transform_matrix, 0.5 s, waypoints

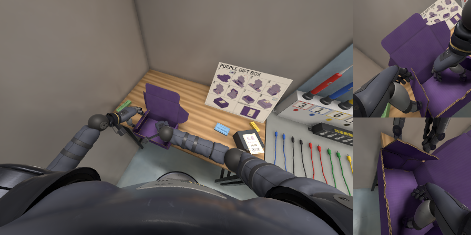R 416 133 17, 0 0 -100, 88 47 0, 63, tips 15 10 125, 21 89 125, 4 88 125, -13 91 121, -28 91 109. L 437 256 131, 17 -16 -97, -87 44 -23, 61, tips 15 -9 125, 21 -84 126, 4 -85 126, -13 -85 122, -27 -87 110. Base. Head 5 59. Camera 115 6 723, 52 4 -85, 9 -100 0
right matrix: -0.472 0.882 -0.003 0.416 0.882 0.472 -0.002 0.133 -0.001 -0.004 -1.000 0.017; gripper: 0.063; thumb: 0.015 0.010 0.125; index: 0.021 0.089 0.125; middle: 0.004 0.088 0.125; ring: -0.013 0.091 0.121; little: -0.028 0.091 0.109
left matrix: -0.467 -0.867 0.174 0.437 -0.882 0.444 -0.158 0.256 0.060 -0.227 -0.972 0.131; gripper: 0.061; thumb: 0.015 -0.009 0.125; index: 0.021 -0.084 0.126; middle: 0.004 -0.085 0.126; ring: -0.013 -0.085 0.122; little: -0.027 -0.087 0.110
base: 0.000 0.000 0.000
head: 0.087 1.027

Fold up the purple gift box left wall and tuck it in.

right matrix: -0.470 0.882 -0.008 0.414 0.882 0.470 -0.009 0.129 -0.004 -0.012 -1.000 0.006; gripper: 0.070; thumb: 0.015 0.004 0.125; middle: 0.004 0.089 0.125; ring: -0.012 0.090 0.121; little: -0.028 0.092 0.109
left matrix: -0.793 -0.599 0.111 0.448 -0.594 0.801 0.078 0.258 -0.136 -0.004 -0.991 0.113; gripper: 0.060; thumb: 0.016 -0.009 0.125
